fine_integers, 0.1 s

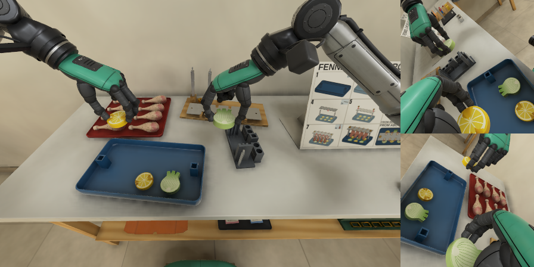R 448 -56 204, -1 0 -100, 29 96 0, 50, tips 15 13 124, 24 77 125, 6 79 126, -10 43 56, -22 41 51. L 449 205 207, 0 -1 -100, 0 100 -1, 43, tips 15 -16 125, 24 -74 125, 6 -73 125, -10 -41 65, -22 -39 59. Base. Head 0 34. Camera 167 2 427, 71 0 -71, 0 -100 0
44836,-5631,20368,-4593,-31016,9,5029,1495,1263,12417,2362,7726,12516,644,7858,12566,-988,4289,5565,-2167,4144,5101,44928,20548,20729,0,31393,-231,4255,1498,-1591,12466,2359,-7377,12549,617,-7315,12521,-988,-4072,6480,-2160,-3949,5884,0,0,0,16,6013

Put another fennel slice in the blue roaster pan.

44856,-5793,20361,-4594,-31013,-23,3546,1487,2452,12273,2326,7201,12459,572,7226,12432,-1010,4233,5601,-2128,4144,5108,44952,20379,20765,2,31394,-199,3909,1512,-1866,12443,2343,-7218,12531,615,-7149,12457,-991,-4071,6481,-2136,-3951,5898,0,0,0,-6,6006
